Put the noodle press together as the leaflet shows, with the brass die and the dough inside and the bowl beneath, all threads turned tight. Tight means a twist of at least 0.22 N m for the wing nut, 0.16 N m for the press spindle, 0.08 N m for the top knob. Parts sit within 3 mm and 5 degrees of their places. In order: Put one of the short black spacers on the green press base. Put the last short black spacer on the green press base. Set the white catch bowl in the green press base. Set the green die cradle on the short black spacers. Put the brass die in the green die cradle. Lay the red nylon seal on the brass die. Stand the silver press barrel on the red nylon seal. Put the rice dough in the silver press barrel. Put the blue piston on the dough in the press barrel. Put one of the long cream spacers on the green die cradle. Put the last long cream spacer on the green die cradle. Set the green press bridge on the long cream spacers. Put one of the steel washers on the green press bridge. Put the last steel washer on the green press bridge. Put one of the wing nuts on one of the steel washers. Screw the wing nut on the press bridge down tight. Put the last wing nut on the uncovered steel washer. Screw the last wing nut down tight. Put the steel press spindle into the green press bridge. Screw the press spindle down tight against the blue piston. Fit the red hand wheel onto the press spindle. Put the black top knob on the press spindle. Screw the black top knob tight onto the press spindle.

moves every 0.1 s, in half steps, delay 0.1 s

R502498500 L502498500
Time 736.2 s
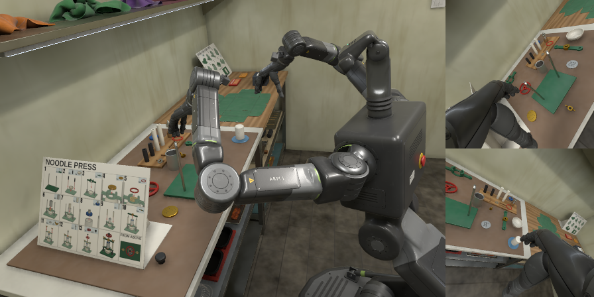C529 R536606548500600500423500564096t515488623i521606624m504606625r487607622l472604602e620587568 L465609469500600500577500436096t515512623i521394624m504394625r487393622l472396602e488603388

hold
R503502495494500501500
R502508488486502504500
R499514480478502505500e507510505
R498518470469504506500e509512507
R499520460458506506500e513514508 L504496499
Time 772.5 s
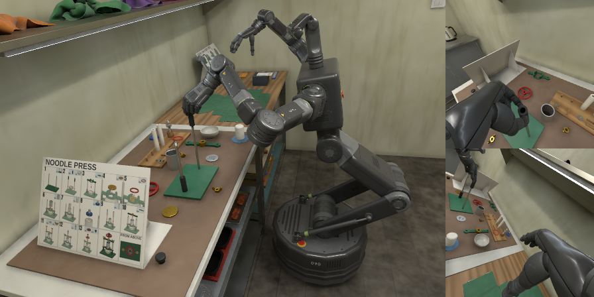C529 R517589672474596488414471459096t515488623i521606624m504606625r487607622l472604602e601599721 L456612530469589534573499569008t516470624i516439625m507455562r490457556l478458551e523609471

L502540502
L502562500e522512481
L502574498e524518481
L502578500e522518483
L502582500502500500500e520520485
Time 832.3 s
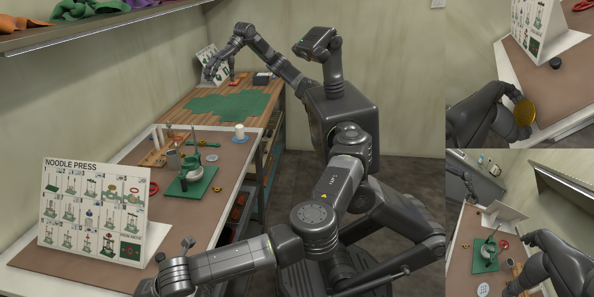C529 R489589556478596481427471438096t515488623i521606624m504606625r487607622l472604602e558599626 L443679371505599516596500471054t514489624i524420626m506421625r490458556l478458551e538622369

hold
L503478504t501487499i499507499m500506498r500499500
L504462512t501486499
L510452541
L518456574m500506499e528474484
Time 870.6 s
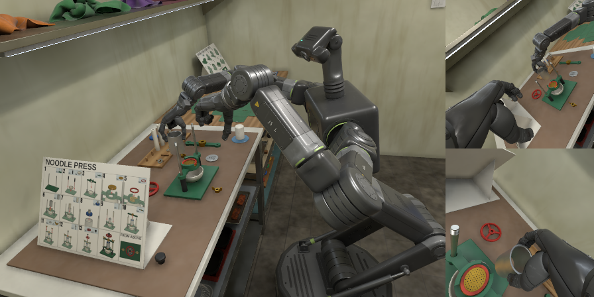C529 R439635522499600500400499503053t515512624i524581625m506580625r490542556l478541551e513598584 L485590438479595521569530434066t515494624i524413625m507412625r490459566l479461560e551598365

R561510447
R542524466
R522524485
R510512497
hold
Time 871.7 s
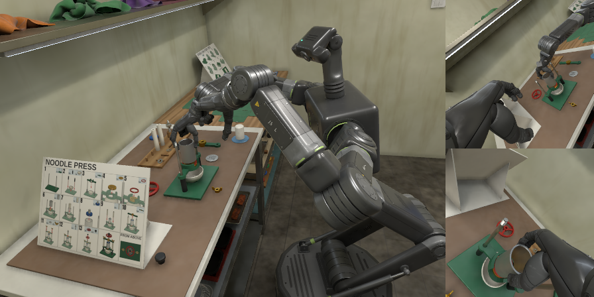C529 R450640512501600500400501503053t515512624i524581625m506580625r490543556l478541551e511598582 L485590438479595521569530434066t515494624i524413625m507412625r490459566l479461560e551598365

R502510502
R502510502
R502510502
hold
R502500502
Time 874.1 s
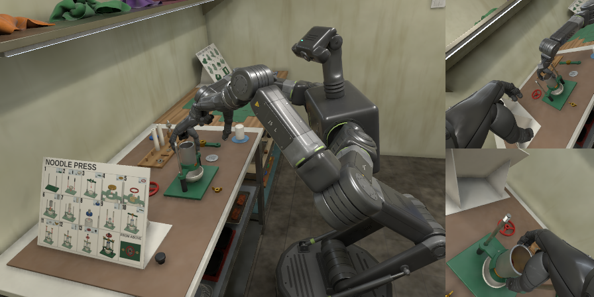C529 R450643512501600500400501503070t515504625i524589625m506589625r490541562l478540556e511600582 L485590438479595521569530434066t515494624i524413625m507412625r490459566l479461560e551598365

Rl501500502
Rt500501500
Rr500499501l501500501
R503476504502498500500
R503446504502496500500r500499501
R515426508500486500500
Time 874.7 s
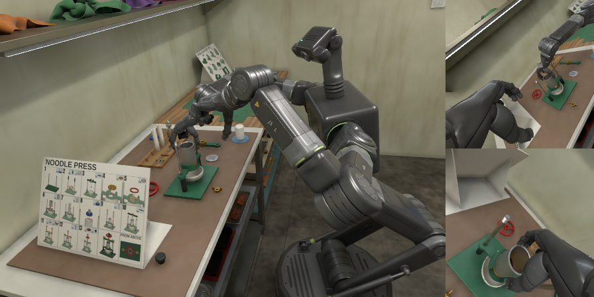C529 R450640512501600501400501502070t515504624i524589625m506589625r490540565l479539559e511600582 L485590438479596521569530434066t515494624i524413625m507412625r490459566l479461560e551598365

R537428517498472500500i500498500m500499500r500500501
R557442531498464500500t500504500i500495500m500495500
R568462539500462500500e542492569
R573478546500460500500t500501500i500499500m501500500
R574492552500460500500t500505500i500496500m500498500r500500499
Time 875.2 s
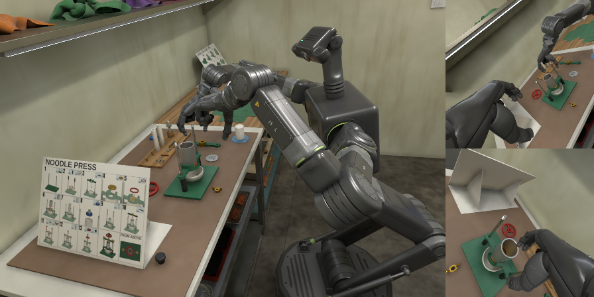C529 R461626518500600501403500476062t515507625i524585625m506585625r490540566l479539559e518595592 L486590438479595521569530434066t515494624i524413625m507412625r490459566l479461560e551599365

R571504559500460500500t500502500i500499500m500499500r500499500
R563514564500460498500t500504500i500497500m500497500r500500499
R554522569500460498500t500499500i500501500m500499500r500500501
R547528574500460498500t500499500
R541530577500460498500m500501500
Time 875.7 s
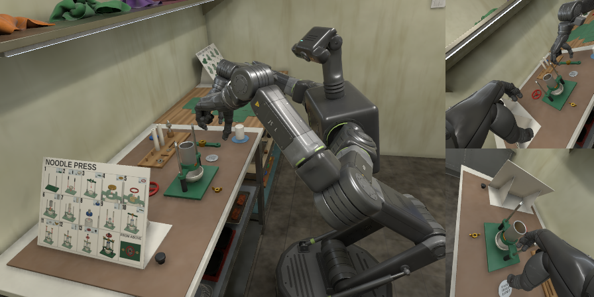C529 R477629534499600501418500443058t515510625i524583625m506584625r490540566l479539559e533602612 L486590438479595521569530434066t515494624i524413625m507412625r490459566l479461560e551599365

R537530576498460498500
R533530578498460500500e570530543
R531530580500460500500e567520535
R531526580500460500500
R531524580500460500500
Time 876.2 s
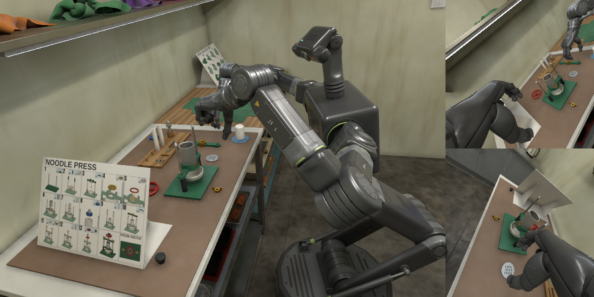C529 R486637554499600500443500418060t515509625i524584625m506584625r490540566l479539559e551611625 L486589438479595521569530434066t515494624i524413625m507412625r490459566l479461560e551598365

R531524580500460500500
R533522582502460500500
R533522580502460498500
R533522580500460498500
R533524580500460500500
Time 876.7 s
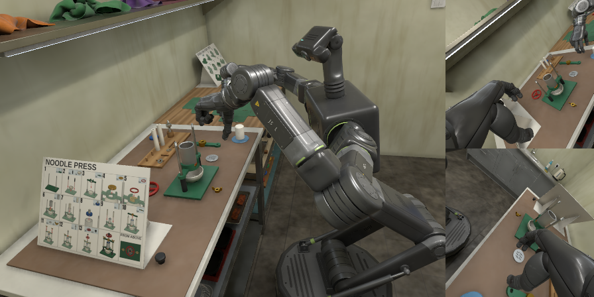C529 R494643575500600500475500403060t515509625i524584625m506584625r490540566l479539559e564615629 L486589438479595521569530434066t515494624i524413625m507412625r490459566l479461560e551598365

R533524578500460500500
R531528577502460500500
R530534575502460500500
R527544563502462500500
R518550544500468500500
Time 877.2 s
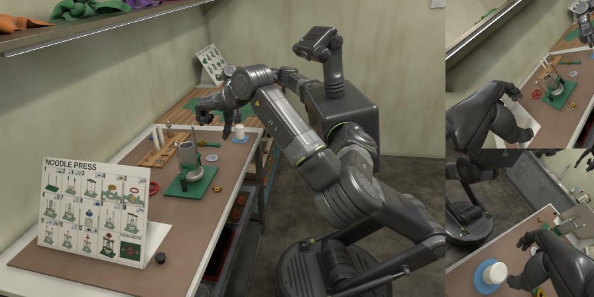C529 R502651596499600499510499401060t515509625i524584625m506584625r490540566l479539559e569616631 L486589438479595521569530434066t515494624i524413625m507412625r490459566l479461560e551598365

R509540523502478500500
R505520507
hold
hold
hold
hold
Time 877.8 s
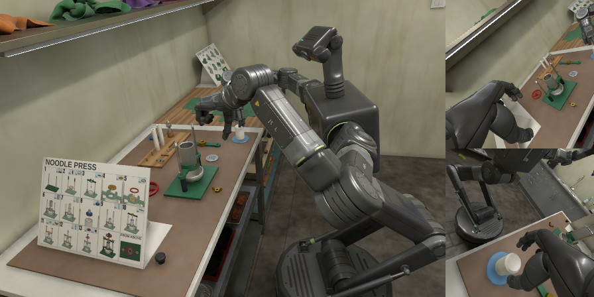C529 R503658600499600500523500403060t515509625i524584625m506584625r490540566l479539559e569618631 L486589438479596521569530434066t515494624i524413625m507412625r490459566l479461560e551598365

hold
hold
R500498498
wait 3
R500510498
R500522498
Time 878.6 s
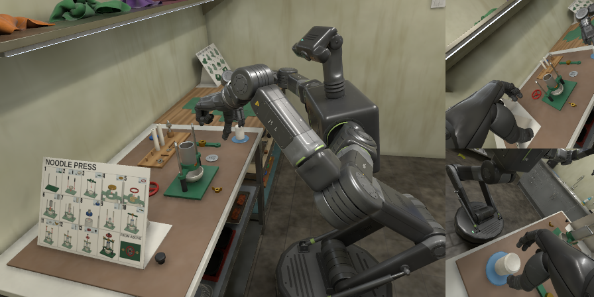C529 R503659600499600500523500403060t515509625i524584625m506584625r490540566l479539559e569618631 L486589438479596521569530434066t515494624i524413625m507412625r490459566l479461560e551598365

R500528498
R500524500
R502514500
hold
hold
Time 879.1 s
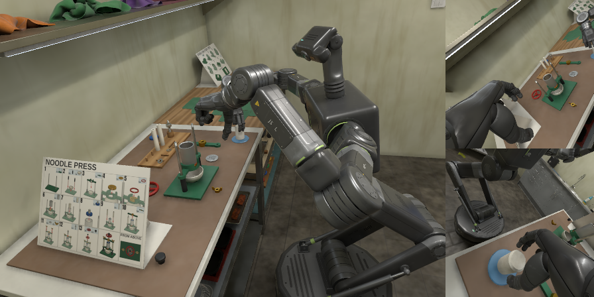C529 R503664600500600500523500403060t515509625i524584625m506584625r490540566l479539559e569619630 L485589438479596521569530434066t515494624i524413625m507412625r490459566l479461560e551598365

Rt500502500i500497500m500497500
Rt500505500i500495500m500495500
Ri500495500m500495500
Rt500504500i500495500m500495500
Rt500504500i500495500m500495500
Rt500504500i500495500m500495500
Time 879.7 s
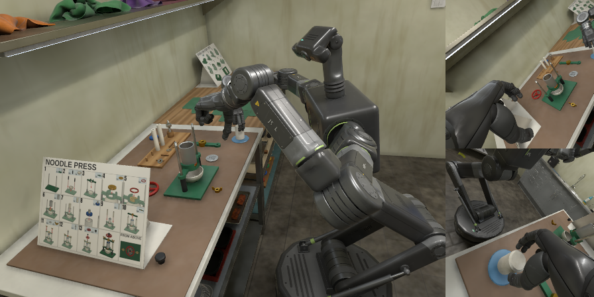C529 R503664600499600500523500403050t515514625i524578625m506579625r490540566l479539559e569619631 L486589438479596521569530434066t515494624i524413625m507412625r490459566l479461560e551598365

Rt500504500i500495500m500495500
Rt500504500i500496500m500495500
Rt500499500i500501500m500495500
Rt500502500i500499500m500499500r500500499
Rt500507499i499497500m500498499r500500498l500500499
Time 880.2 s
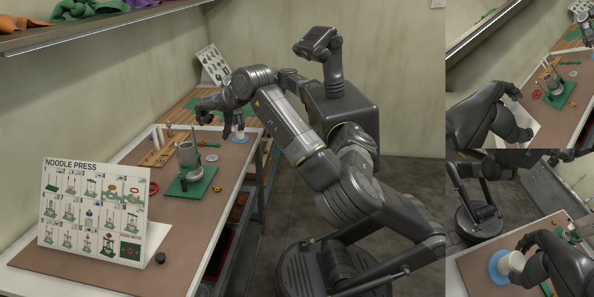C529 R503664600499600500523500403042t515516625i524574625m506572626r490540566l479539559e569619631 L486589438479596521569530434066t515494624i524413625m507412625r490459566l479461560e551598365

Rm500499499r500500497l500500497
Rm500498499r500500497
Rm500497499r500500497l500500498
Rl500501498
Ri500497499r500501498
hold
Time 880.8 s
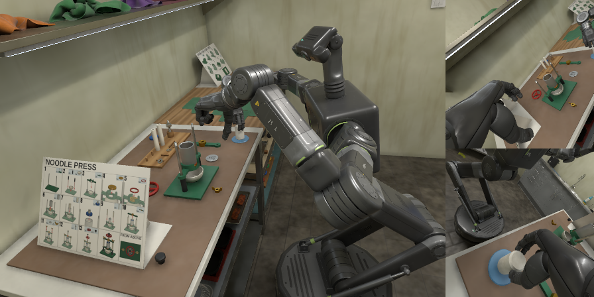C529 R503664600500600500523500403039t515518624i523572625m506572625r490540561l478540555e569619631 L486589438479596521569530434066t515494624i524413625m507412625r490459566l479461560e551598365

hold
R499482496r500501499l501500499
R497466490
R488448469500506500500t500506499r500501499e486488498
R477438447500512500500i500497500m500497500
R468434426500514500500r500500499l500500499
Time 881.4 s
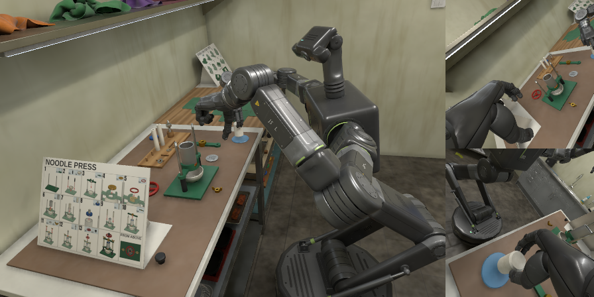C529 R501657596500600500520500402038t515519624i524572625m506572625r490542560l479540554e568618630 L486590439479596521569530434066t515494624i524413625m507412625r490459566l479461560e551598365

R462438416500516500500t500506499m500496499r500500498
R462442412500516500500t500507499i500496499
R461444410498518500500
R461446410498518500500
R459448411500518502500e442478474
